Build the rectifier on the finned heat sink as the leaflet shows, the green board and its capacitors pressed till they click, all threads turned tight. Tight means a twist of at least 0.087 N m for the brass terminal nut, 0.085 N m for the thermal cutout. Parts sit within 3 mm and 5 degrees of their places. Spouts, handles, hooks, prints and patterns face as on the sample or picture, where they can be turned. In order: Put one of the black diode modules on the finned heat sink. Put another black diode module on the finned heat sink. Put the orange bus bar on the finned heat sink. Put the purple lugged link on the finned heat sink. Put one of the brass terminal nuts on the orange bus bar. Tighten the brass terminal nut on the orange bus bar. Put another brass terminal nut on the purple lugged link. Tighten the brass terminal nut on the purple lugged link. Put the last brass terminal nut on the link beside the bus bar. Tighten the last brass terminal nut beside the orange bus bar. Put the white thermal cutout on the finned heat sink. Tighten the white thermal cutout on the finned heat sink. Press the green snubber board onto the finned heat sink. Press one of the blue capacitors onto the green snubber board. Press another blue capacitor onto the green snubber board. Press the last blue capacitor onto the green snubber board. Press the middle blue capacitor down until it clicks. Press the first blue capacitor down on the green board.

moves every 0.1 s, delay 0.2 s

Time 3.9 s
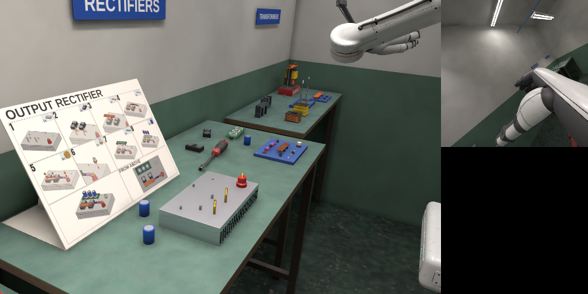C520 R628511558525519595591462483136t521485675i530648677m506649678r482650673l460647646e655477436

hold
Ri499500500m500498500
Ri497500500m500473498r500485502l500497502
Ri494500500m501437479r501441491l502469509
Ri493500499m502424446r502417458l509424494
Rm503446440r503431425l510415454
Rm502478458r502470436l506447436
Rm501495484l501487453
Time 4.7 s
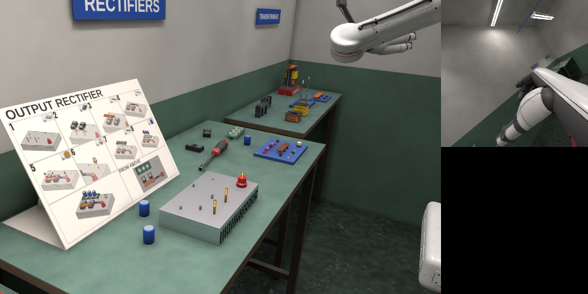C520 R628511558525519595591462483109t521484675i524647677m507583653r483587660l464607655e655477436

Rm500499491r501500492l500501479
Ri500501500m500500494r501500497l501501493
R501498500t500506501i500496500l501501495
R501496500t500511501i500490500
R500495499t500513501i500488500m500500499
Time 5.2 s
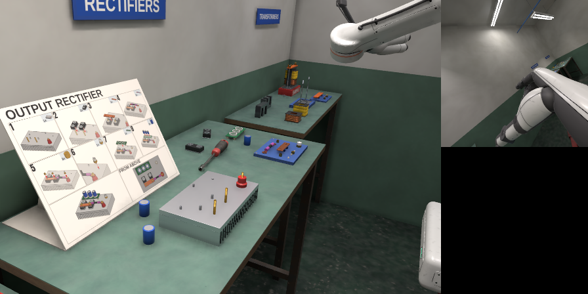C520 R628511558525519595591462483097t521484675i522643678m509562607r486557595l469555587e655477436

R500497499t500513500i500489500
Rt500512500i500488500
Rt500512500i500488500
Rt500513500i500489500
Rt500512500i500489500
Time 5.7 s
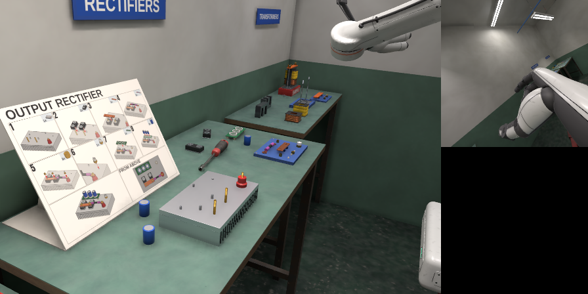C520 R628509557525519595591462483069t522503677i522626678m509562605r486557594l470556585e655477436

Rt500511500i500488500
Rt500510500i500488500
R500500500t500510500i500489500
R498500501499500500500t500509500i500495500
R494501503497500500500t500499500
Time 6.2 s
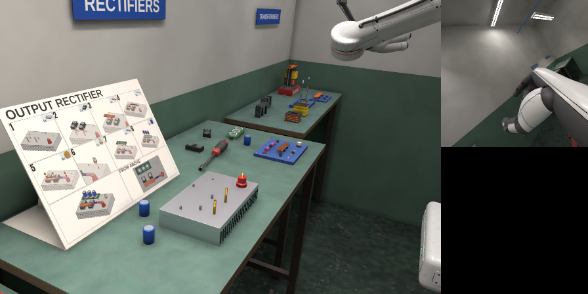C520 R628510557525519595591462483041t522521677i522607678m509562605r486557594l470556585e655477436

R489503505494500500500t500509499i500488498m500500498r500500498l501500498
R484505506492499500500t500501500i499498500m500501500r499500500l501500500
R478506507490498501500t500504500m500500501
R473507508488498501500t499501500r500500501l500500501
R467509509485497501500t500502500m500500501
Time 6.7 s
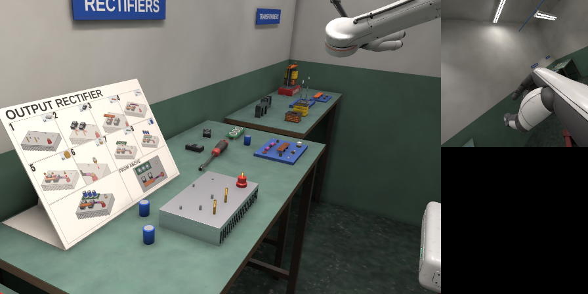C520 R624511559525526593591461486025t522532676i522595677m509562604r486557593l470556584e652477438

R462511508484495500500
R457512507483494500500
R452513505482492501500
R446514502480490501500
R443514499480488501500
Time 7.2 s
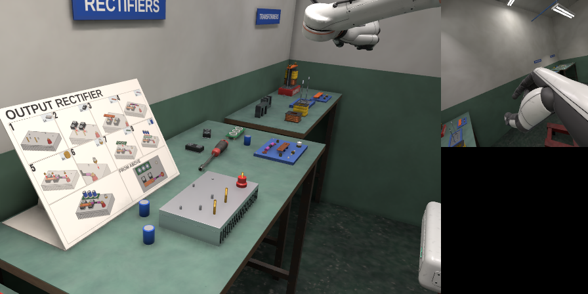C520 R604518563520550584591459502026t521533676i521600678m509562606r486557594l470556585e643479444

R438514496480485501500
R437514492481484501500
R435513488482483501500
R434512485483481501500
R436510483484481502500
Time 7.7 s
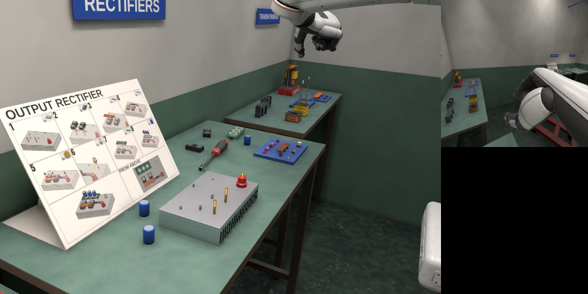C520 R571528560505578562587466535026t521533676i521600678m509562606r486557594l470556585e630484450

R438508480485480502500
R443506478487481502500
R446504477489481502500
R452504478491482502500
R458503479492484502500
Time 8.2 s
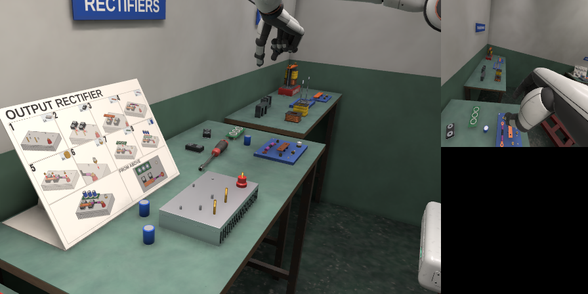C520 R536535548489593536570482569026t521533676i521600678m509562606r486557594l470556585e616491453

R465501481493486502500
R472500484495488502500
R480499487497491502500
R488498491498494502500
R496498497
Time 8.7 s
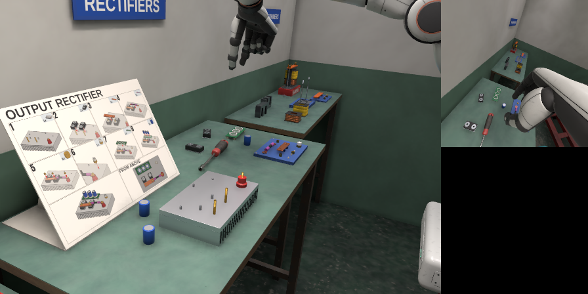C520 R514538536481597518548493587026t521533676i521600678m509562606r486557594l470556585e609497453

R500499499
hold
hold
hold
hold
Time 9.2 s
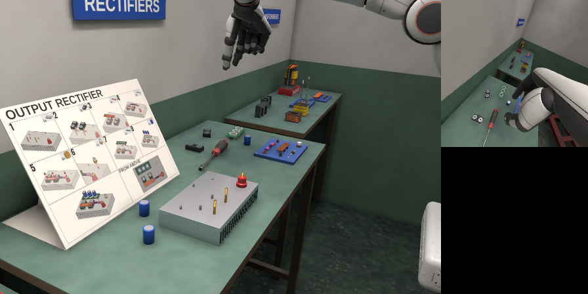C520 R510537534479597515544495590026t521533676i521600678m509562606r486557594l470556585e608497453

hold
R502498500
R503498500
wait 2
R501499500
hold
B508500500
B523499500
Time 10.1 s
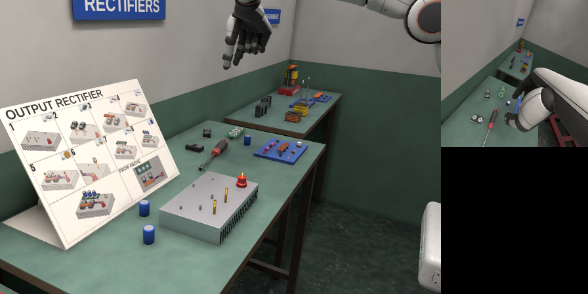C520 R511537534479597515544495590026t521533676i521600678m509562606r486557594l470556585e609496453

B539498500
B548498500
B552498499
B547498499
B536498500
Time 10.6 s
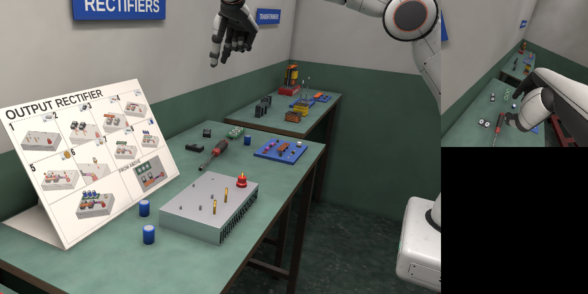C520 R499537541478596515544495590026t521533676i521600678m509562606r486557594l470556585e596496460

B521499500
hold
hold
hold
hold
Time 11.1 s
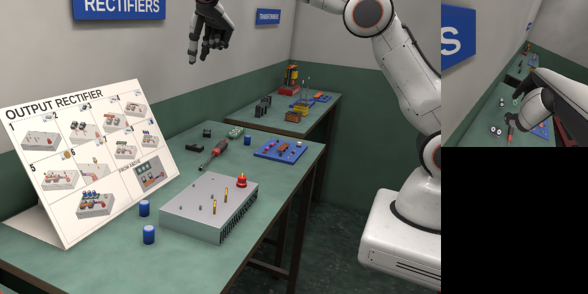C520 R484537550479597515544495590026t521533676i521600678m509562606r486557594l470556585e583496469

hold
hold
hold
hold
R501502500
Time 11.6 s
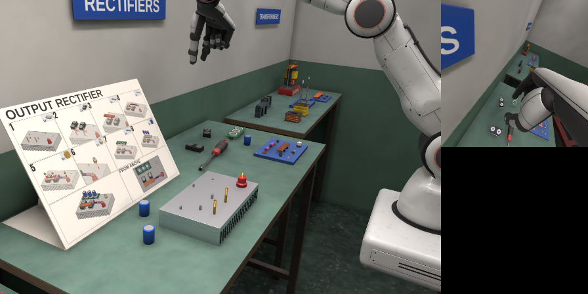C520 R485537550479597515544495590026t521533676i521600678m509562606r486557594l470556585e583497468

R501507500e499508500
R501513500e499516500
R501518500e499521500
R502521500e500521500
R502525500e501521500
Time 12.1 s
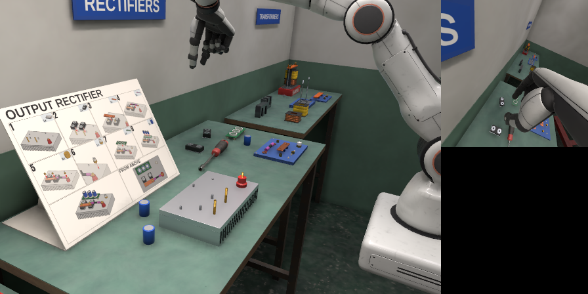C520 R485542550479597515544495590026t521533676i521600678m509562606r486557594l470556585e583500468

R501524500e500521500
R501522499e499521500
R502519499e500521500
R502519500e499522500
R501520500e499522501
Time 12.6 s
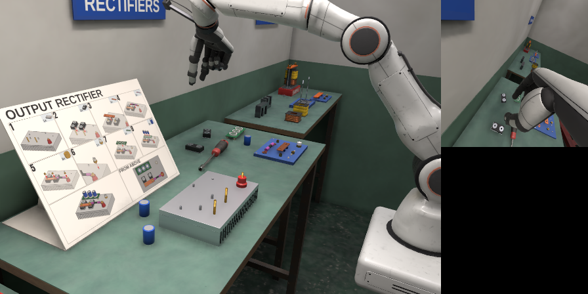C520 R485555550479597515544495590026t521533676i521600678m509562606r486557594l470556585e583511468

R501521500e499522500
R501520500e499522500
R501519500e499521500
R502518500e499521500
R502520500e500521500
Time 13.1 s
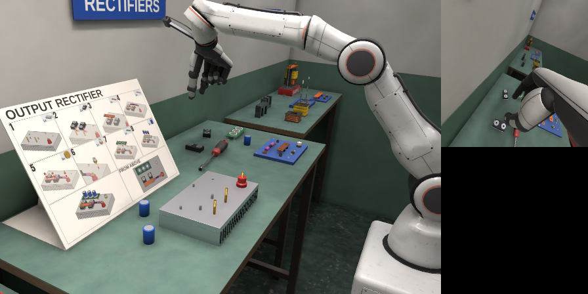C520 R485566550479596515544495590026t521533676i521600678m509562606r486557594l470556585e583522468

R501521500e499522500
R501520500e499522500
R501519500e499522500
R501520499e499522500
R501520500e499522500
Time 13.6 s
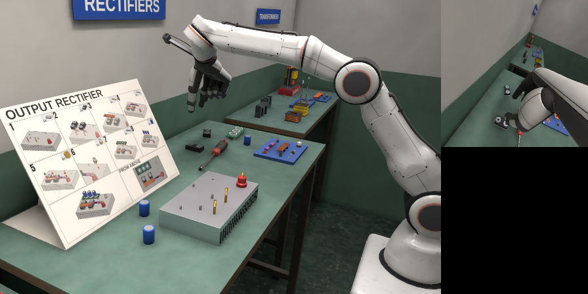C520 R485577550479597515544495590026t521533676i521600678m509562606r486557594l470556585e583534468

R501520500e499521500
R502517500e499521500
R501514499e498523501
R501507500e498515501
R501503500
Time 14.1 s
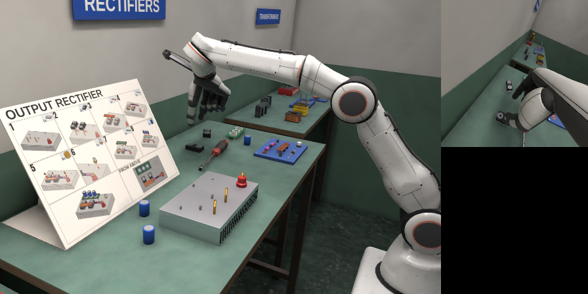C520 R485588550479597515544495590026t521533676i521600678m509562606r486557594l470556585e583545468

hold
hold
hold
R502503500
R502507499
